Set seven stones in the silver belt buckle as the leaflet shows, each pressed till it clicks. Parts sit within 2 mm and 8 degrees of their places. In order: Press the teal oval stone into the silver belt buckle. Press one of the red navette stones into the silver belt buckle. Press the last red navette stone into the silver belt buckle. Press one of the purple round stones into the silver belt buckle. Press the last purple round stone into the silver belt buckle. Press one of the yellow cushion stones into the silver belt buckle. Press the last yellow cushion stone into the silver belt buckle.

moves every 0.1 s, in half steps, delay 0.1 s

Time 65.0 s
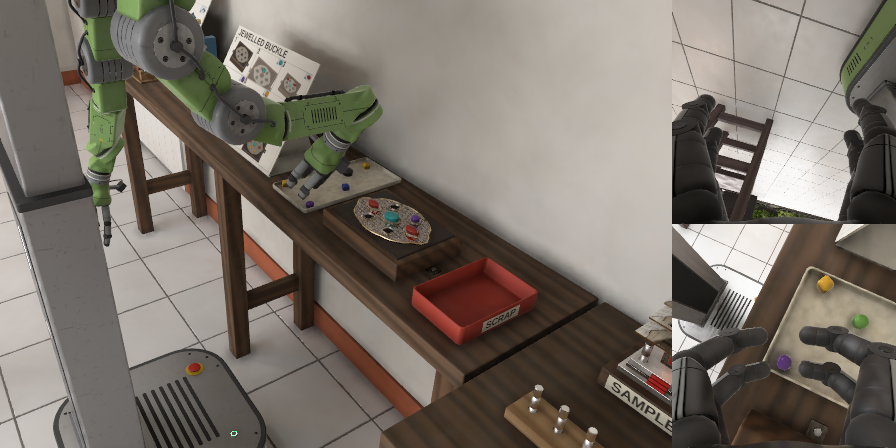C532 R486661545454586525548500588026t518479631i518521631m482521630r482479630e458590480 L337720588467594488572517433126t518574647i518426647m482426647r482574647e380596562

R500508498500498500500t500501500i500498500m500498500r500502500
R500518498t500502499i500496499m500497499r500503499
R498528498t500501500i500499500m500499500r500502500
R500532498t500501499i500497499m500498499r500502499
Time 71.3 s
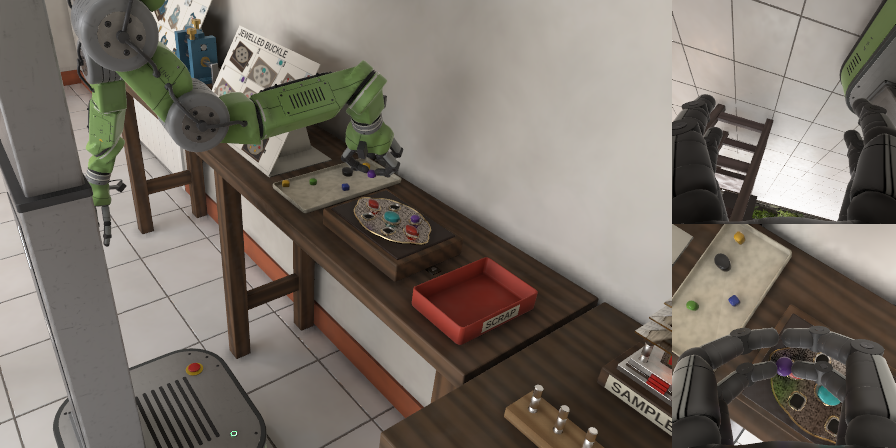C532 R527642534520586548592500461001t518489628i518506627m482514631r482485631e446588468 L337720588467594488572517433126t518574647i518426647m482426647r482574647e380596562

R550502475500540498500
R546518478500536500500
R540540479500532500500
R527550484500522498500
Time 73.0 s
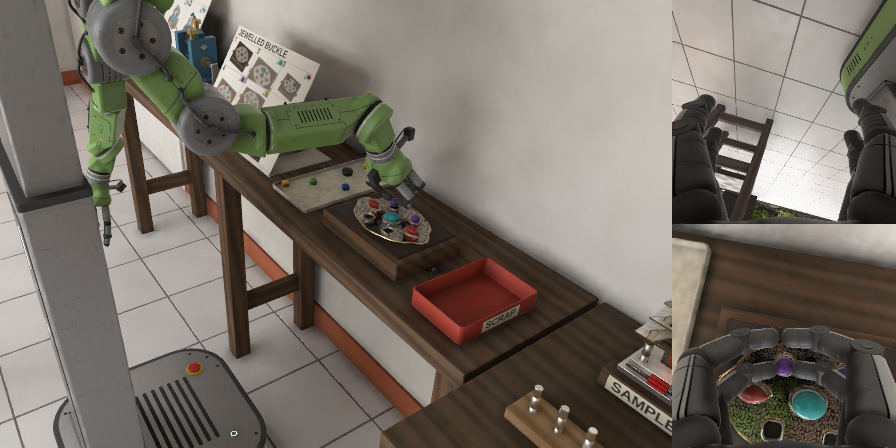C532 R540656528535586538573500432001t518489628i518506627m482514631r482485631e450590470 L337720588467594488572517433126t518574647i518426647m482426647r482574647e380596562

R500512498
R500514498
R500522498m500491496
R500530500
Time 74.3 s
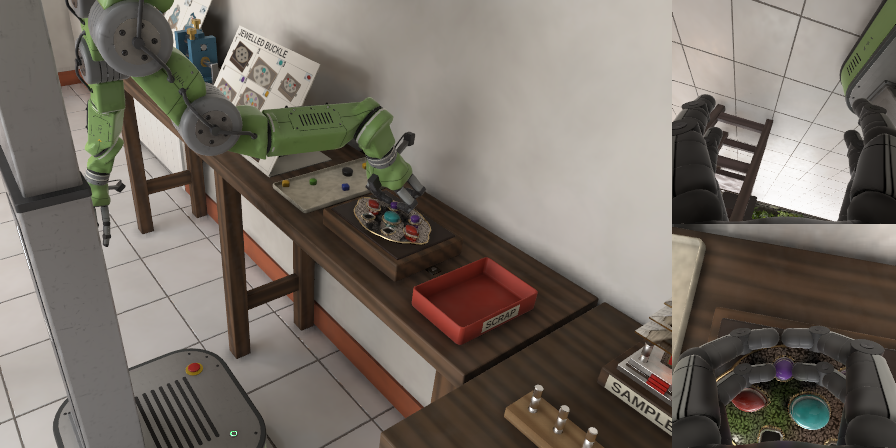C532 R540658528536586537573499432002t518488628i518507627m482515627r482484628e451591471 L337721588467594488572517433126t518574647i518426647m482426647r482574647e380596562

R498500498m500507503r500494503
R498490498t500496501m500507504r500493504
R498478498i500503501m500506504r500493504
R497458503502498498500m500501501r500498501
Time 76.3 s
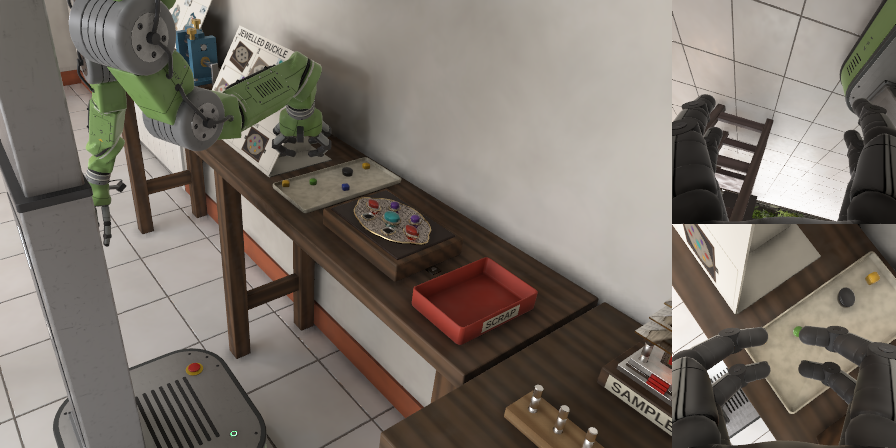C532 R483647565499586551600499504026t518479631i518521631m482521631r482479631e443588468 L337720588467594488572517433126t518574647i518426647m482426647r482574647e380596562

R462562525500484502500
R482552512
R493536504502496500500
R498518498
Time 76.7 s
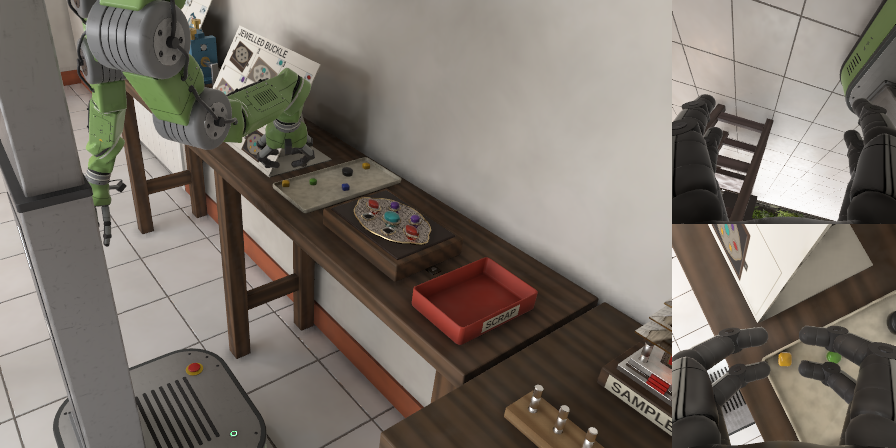C532 R474659572492586550599500516026t518479631i518521631m482521631r482479631e445590472 L337720588467594488572517433126t518574647i518426647m482426647r482574647e380596562

hold
hold
hold
R502506500i500498499m500498499r500501499
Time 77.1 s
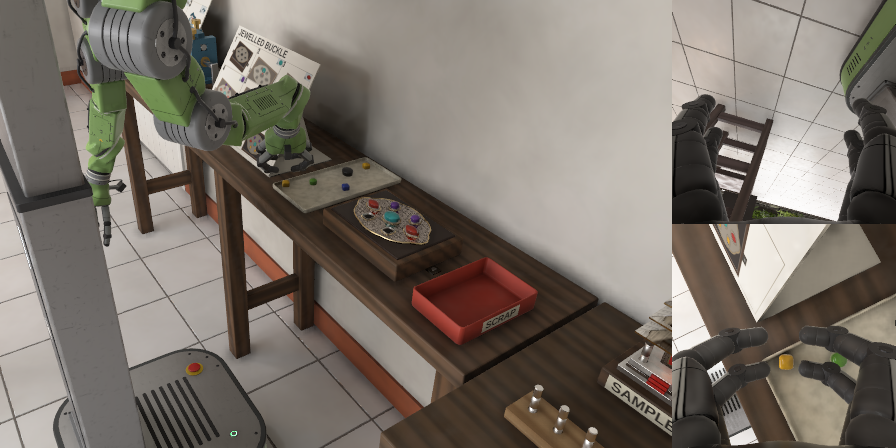C532 R473661572492586551599499517026t518479631i518521631m482521631r482479631e445591472 L337720588467594488572517433126t518574647i518426647m482426647r482574647e380596562

R502516500500500502500t500503499i500495498m500495498r500505498
R502528500t500501500i500499500m500499500r500501500
R502532498t500502499i500497499m500497499r500503499
R502528498t500500501i500501501m500501501r500500501
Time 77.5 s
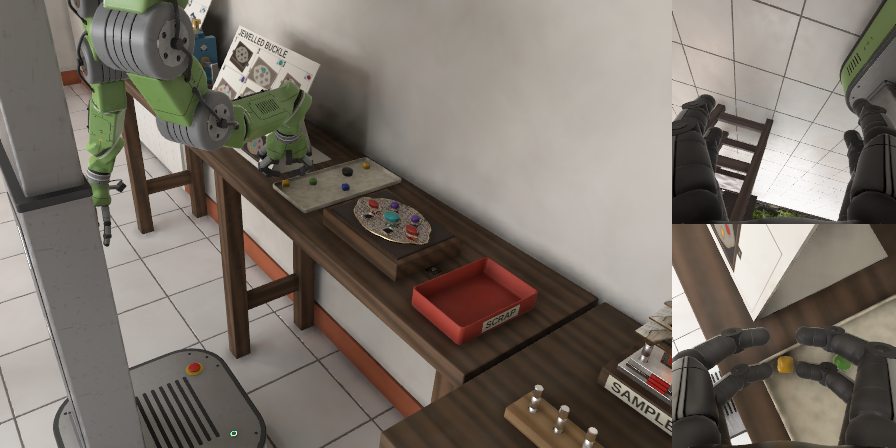C532 R474665572491586551599500517021t518481630i518518630m482519630r482481630e446591473 L337720588467594488572517433126t518574647i518426647m482426647r482574647e380596562

R502518498r500500501
R499510496
hold
R500500498
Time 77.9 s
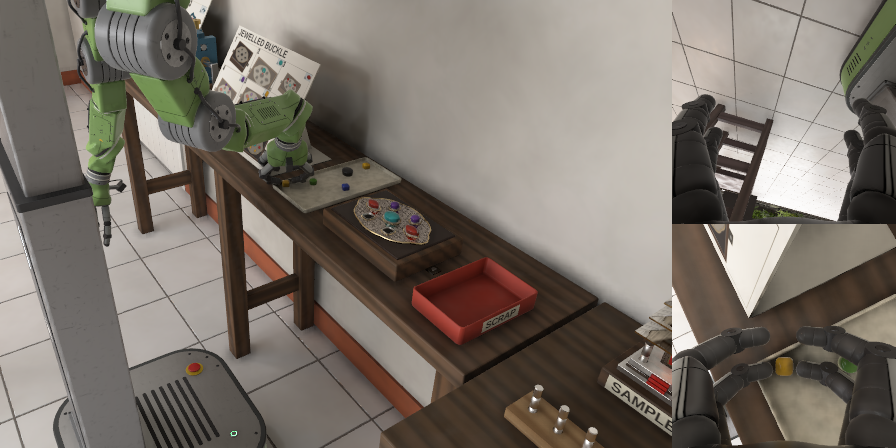C532 R474669572491586551599500517022t518481631i518519630m482519631r482481630e447592474 L337720588467594488572517433126t518574647i518426647m482426647r482574647e380596562

hold
Rt500503500i500497500m500497500r500503500
Rt500505500i500495500m500495500r500505500
Rt500505500m500495500r500505500
Rt500504500i500495500m500495500r500505500
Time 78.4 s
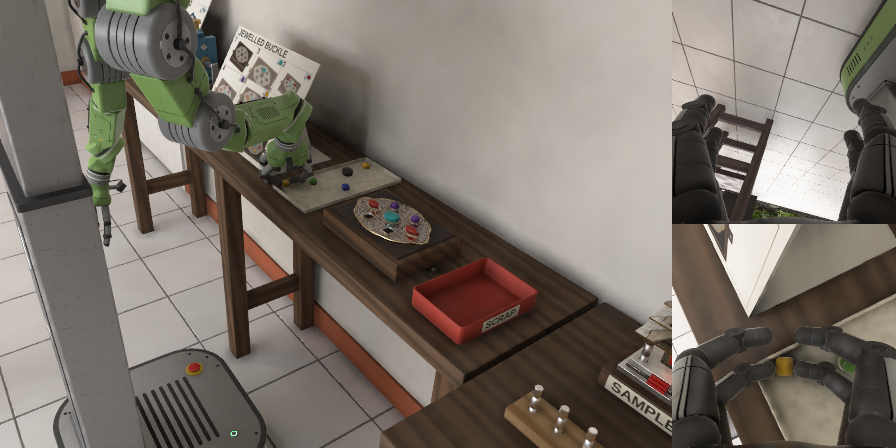C532 R474669572491586551599500517015t518484631i518516631m482516631r482484631e447592474 L337720588467594488572517433126t518574647i518426647m482426647r482574647e380596562

Rt500503500m500496500r500504500
Rt500499499i500499499m500498499r500502499
Rt500500498i500497498m500495497r500505497
Rt500501498i500495497m500493496r500507496
Rt500503498i500495497m500492496r500508496
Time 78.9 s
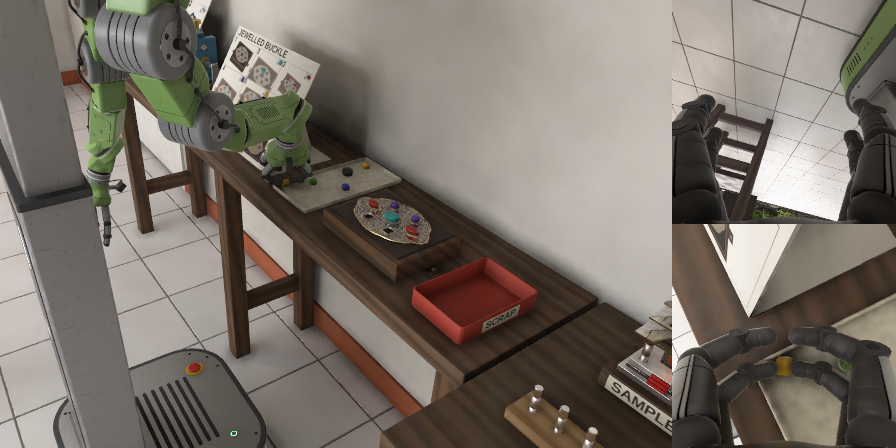C532 R474669572491586551599500517009t518486630i518512630m482514631r482486631e447592474 L337720588467594488572517433126t518574647i518426647m482426647r482574647e380596562

Ri500496497m500492495r500508495
Ri500498499
hold
hold
R500494498
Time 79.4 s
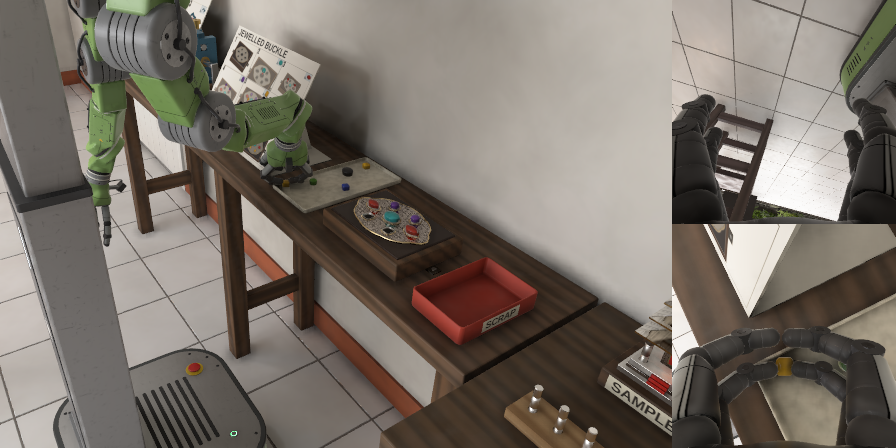C532 R474669572491586551599500517001t518489628i518507627m482514631r482486631e447592474 L337720588467594488572517433126t518574647i518426647m482426647r482574647e380596562

R500488498
R500476498
R500468498
R500460498
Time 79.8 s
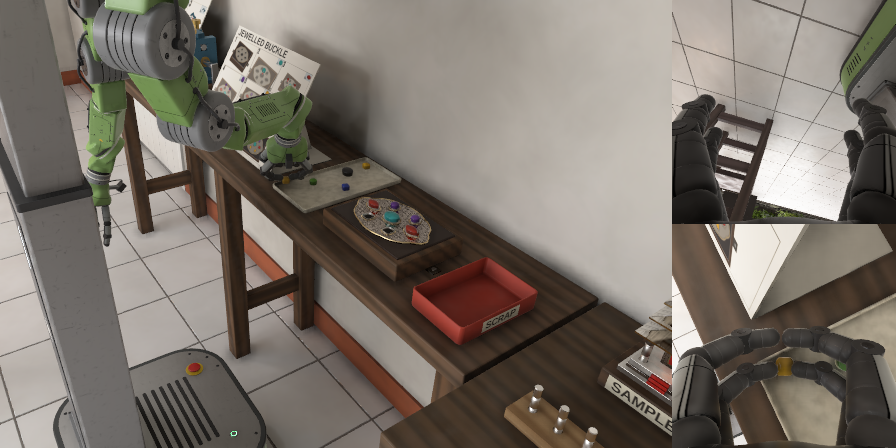C532 R474665572491586551599500517001t518489628i518507627m482514631r482486631e446592474 L337720588467594488572517433126t518574647i518426647m482426647r482574647e380596562

R500460500
R500468498
R500478498
hold
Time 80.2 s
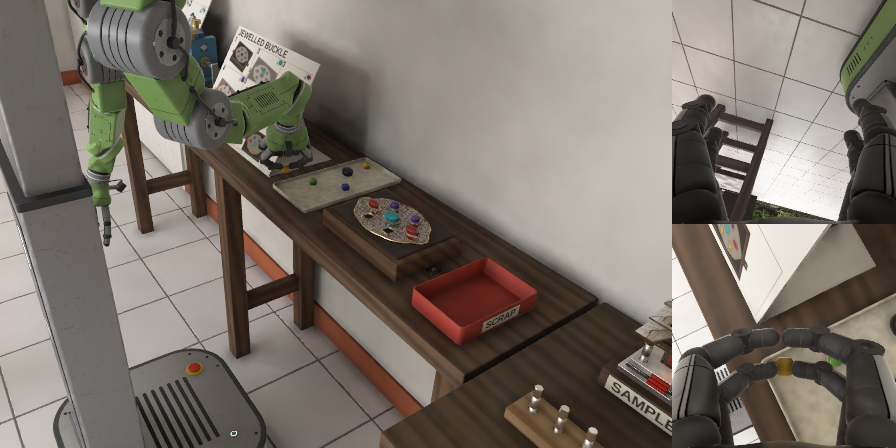C532 R474658572491586551599500517001t518489628i518507627m482514631r482486630e446590472 L337720588467594488572517433126t518574647i518426647m482426647r482574647e380596562

hold
R500500498
hold
R502496498
R503486495
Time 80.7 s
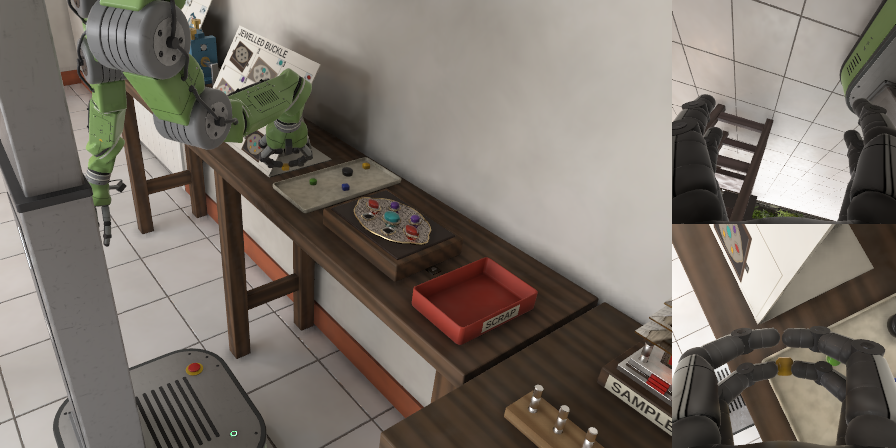C532 R474657572491586551599500517001t518489628i518507627m482514631r482486630e445590472 L337720588467594488572517433126t518574647i518426647m482426647r482574647e380596562

R506470490
R523456473500496500500
R541448452500492500500
R557452432500490500500
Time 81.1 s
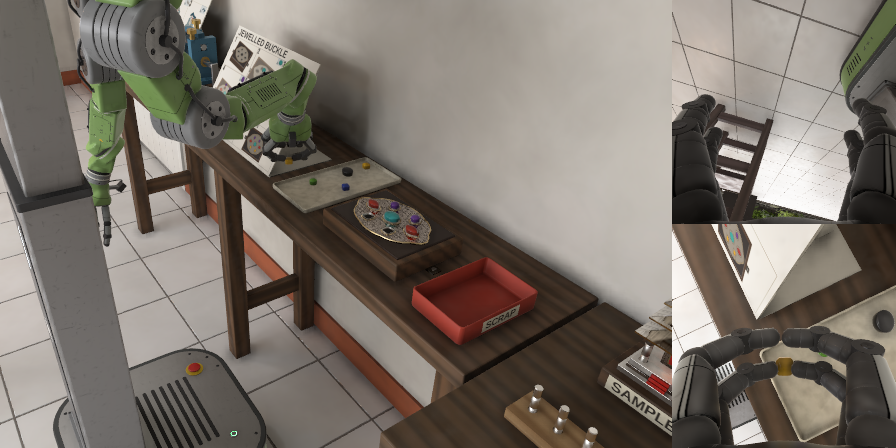C532 R477651568490586550598500519001t518489628i518507627m482514631r482486630e445589471 L337720588467594488572517433126t518574647i518426647m482426647r482574647e380596562

R565462422500488500500
R568472420500488500500
R570480417500486500500
R572486417498484500500
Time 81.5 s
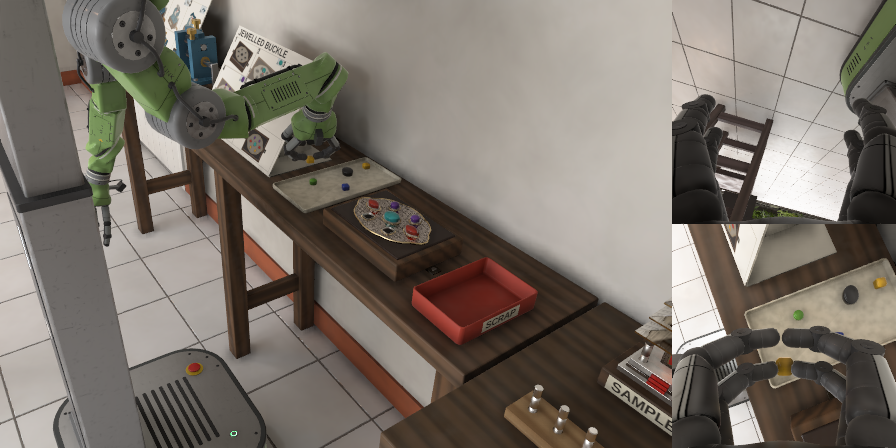C532 R490643553486585550596500527001t518489628i518507627m482514631r482486630e444587468 L337720588467594488572517433126t518574647i518426647m482426647r482574647e380596562

R572492417498482500500
R574494416498482500500
R573498414498478500500
R572504415498476498500
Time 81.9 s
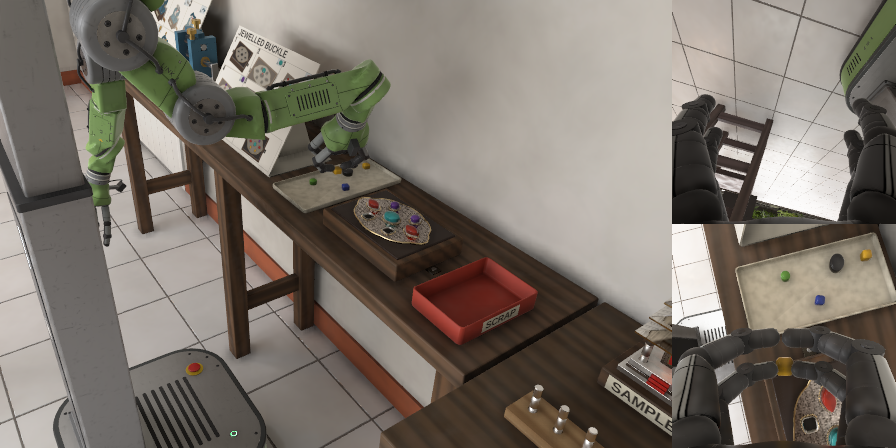C532 R505641536480585548592500539001t518489628i518507627m482514631r482486630e448586470 L337720588467594488572517433126t518574647i518426647m482426647r482574647e380596562

R568512418500474498500
R555530431498478500500
R540546450498482500500
R521546473
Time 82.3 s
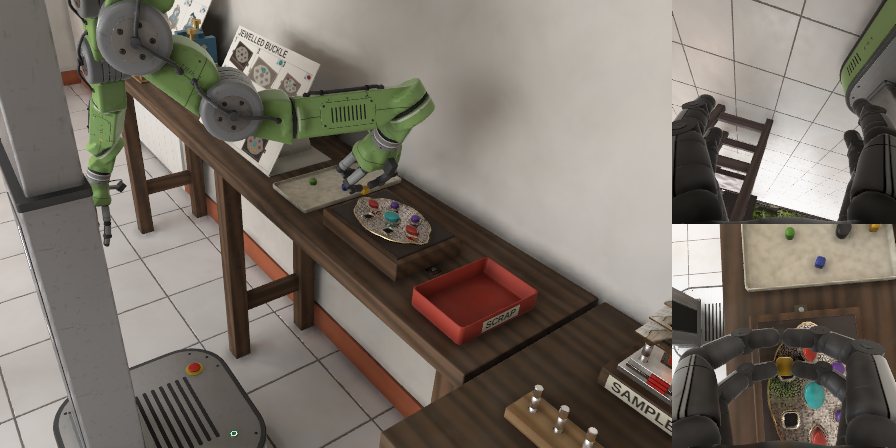C532 R517646520472585544585500553001t518489628i518507627m482514631r482486630e460585472 L337720588467594488572517433126t518574647i518426647m482426647r482574647e380596562

R508534488
R499516496
R498504498500500498500
hold
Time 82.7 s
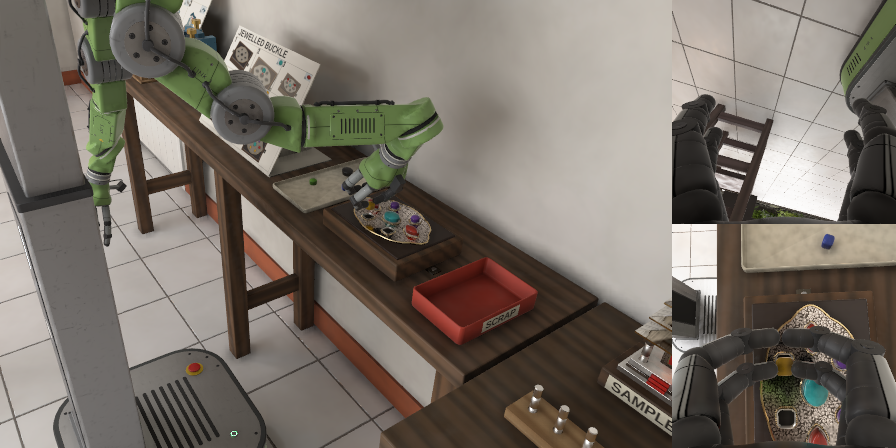C532 R519652518471585543583500556001t518489628i518507627m482514631r482486630e464586472 L337720588467594488572517433126t518574647i518426647m482426647r482574647e380596562

hold
hold
R500508500
R500516500
R498518498500498498500
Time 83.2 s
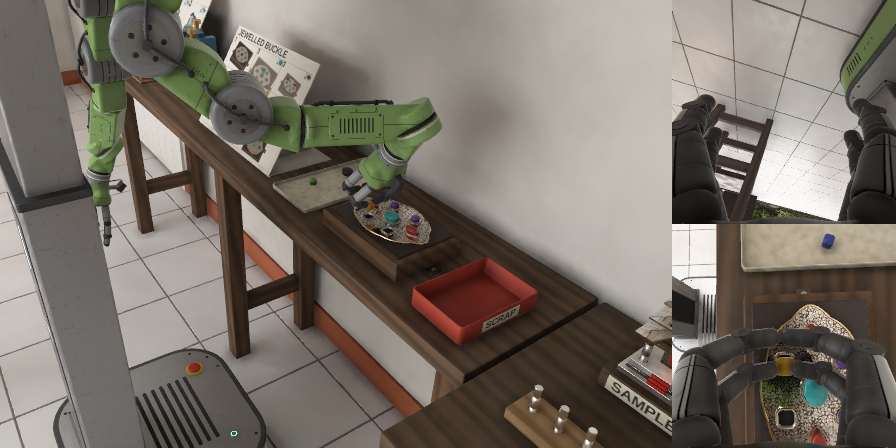C532 R519652518471586543583500556001t518489628i518507627m482514631r482486630e464586472 L337720588467594488572517433126t518574647i518426647m482426647r482574647e380596562

R498516498
R500512498
R500512498
R498512498
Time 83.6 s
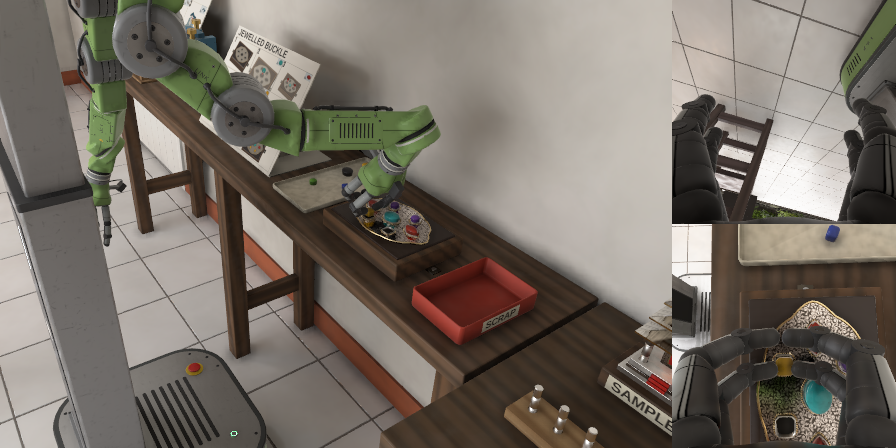C532 R519656518471586542582500557001t518489628i518507627m482514631r482486630e464587472 L337720588467594488572517433126t518574647i518426647m482426647r482574647e380596562

R498512500
R498516500
R498522500
R498528500r500509497
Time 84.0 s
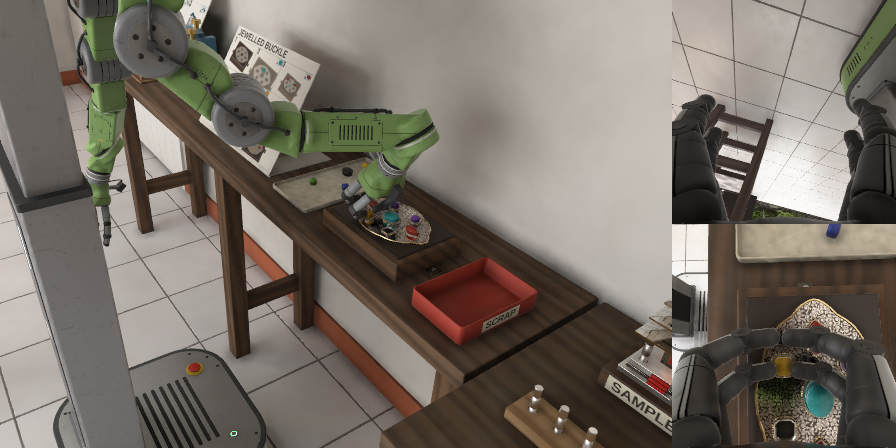C532 R519658518472586542583499556001t518489628i518507627m482514629r482485629e465587472 L337720588467594488572517433126t518574647i518426647m482426647r482574647e380596562

R498532500m500493498
R496530499
hold
hold
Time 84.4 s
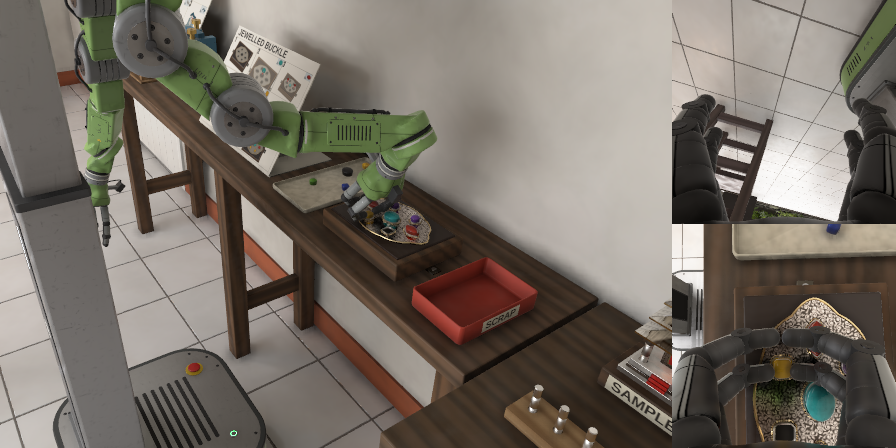C532 R519659519473587542583498556001t518489628i518507627m482513627r482483627e465587473 L337721588467594488572517433126t518574647i518426647m482426647r482574647e380596562

R497520497r500510500
R497512497t500497501i500503501m500497501r500507501
R498506498t500493502i500509503m500503503r500500503
R498498498t500491502i500513504m500507503r500496503
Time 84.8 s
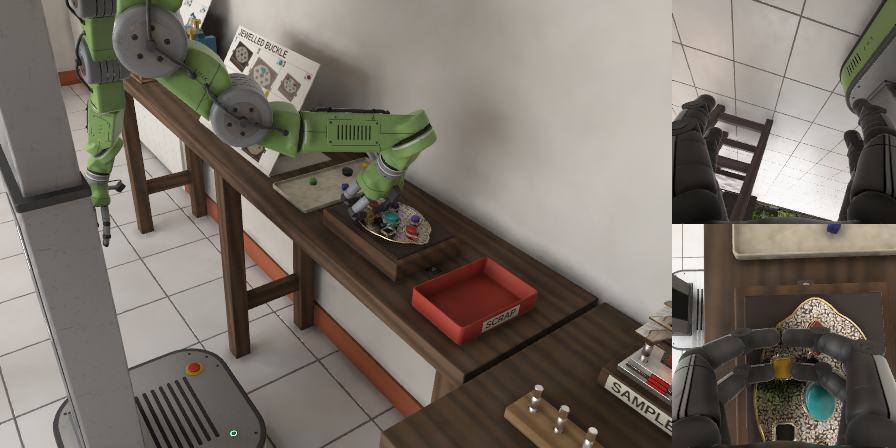C532 R519659519473587542583499556002t518489628i518507627m482513628r482484627e465588473 L337721588467594488572517433126t518574647i518426647m482426647r482574647e380596562

R498490498t500493502i500511503m500508503r500495503e498502498
R498478500t500496501m500508503r500494503e498502498
R497460507500504502500m500504501r500497501
R495446515500512502500m500501500r500499500
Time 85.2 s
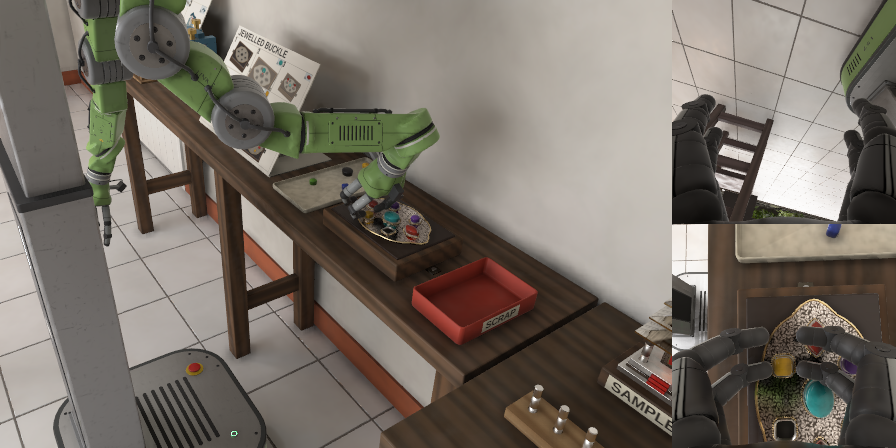C532 R519657519472586542583499556023t518480631i518519631m482520631r482480631e464588472 L337720588467594488572517433126t518574647i518426647m482426647r482574647e380596562

R495446532502522502500i500501500
R494458546504532501500
R495472554505536503500m500499500
R498484556505538503500
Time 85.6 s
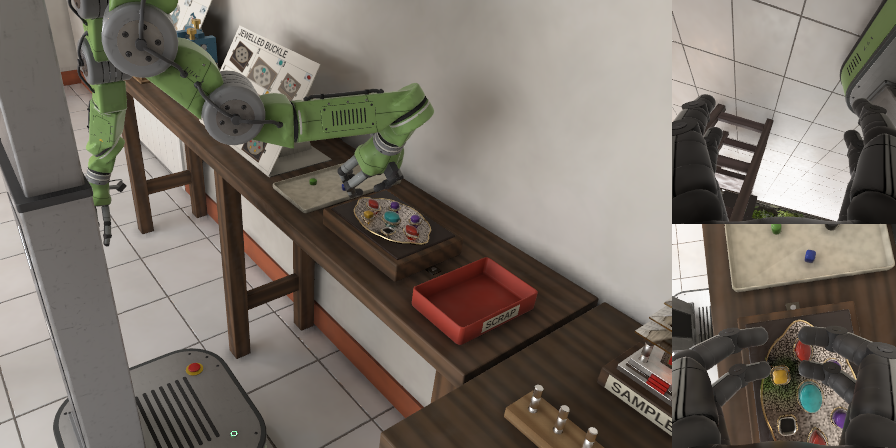C532 R519646525478586547590500543025t518479631i518520631m482522631r482479631e460586472 L337720588467594488572517433126t518574647i518426647m482426647r482574647e380596562

R500490557504538501500
R500492557504538499500
R501494559504538499500
R503494559504538499500
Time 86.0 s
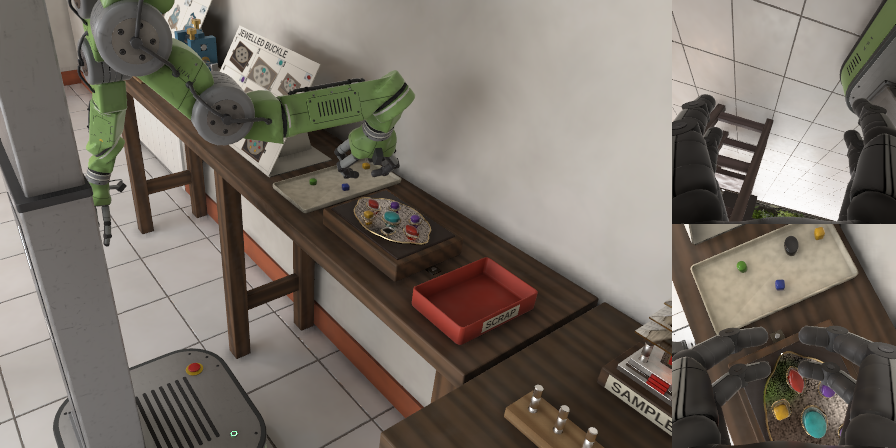C532 R519644537490584553598500518025t518479631i518521631m482521631r482479631e455587472 L337720588467594488572517433126t518574647i518426647m482426647r482574647e380596562

R503496559504540499500
R504494556506540499500
R504496554504538499500
R503496553504538499500
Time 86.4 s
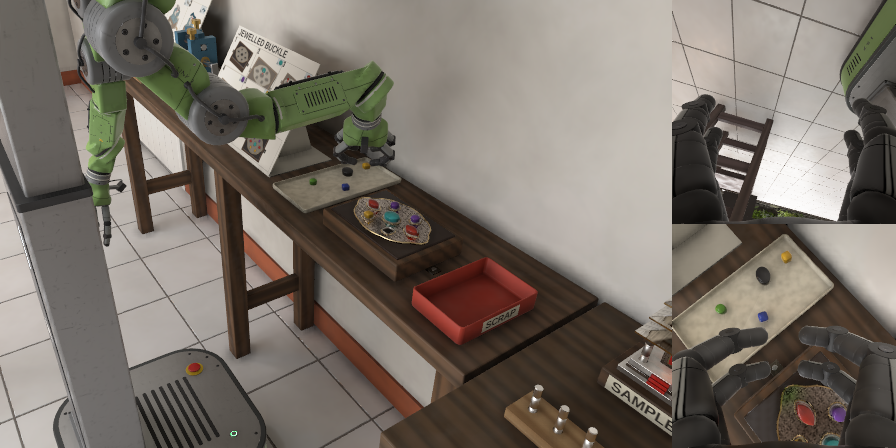C532 R520643550506583555599500490025t518479631i518521631m482521631r482479631e452587473 L337720588467594488572517433126t518574647i518426647m482426647r482574647e380596562

R500498549503538497500
R500500545503538497500
R498502546503538497500
R500504547505540497500
